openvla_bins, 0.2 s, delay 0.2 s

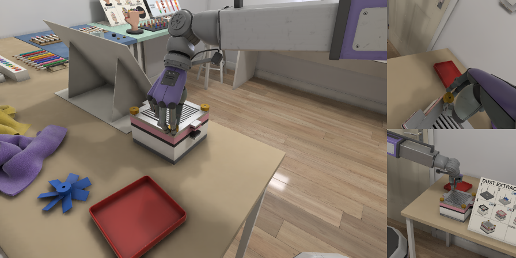R -49 -8 584, -3 81 58, -35 54 -77, 22, tips 14 28 122, 24 66 123, 5 64 124, -8 28 64, -17 31 56. Base. Camera 1216, 5 -81 -58

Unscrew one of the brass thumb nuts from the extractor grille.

128 128 128 124 195 176 89 128 128 128 128 128 128 128 128 128 127 129 132 128 128 132 128 128 128
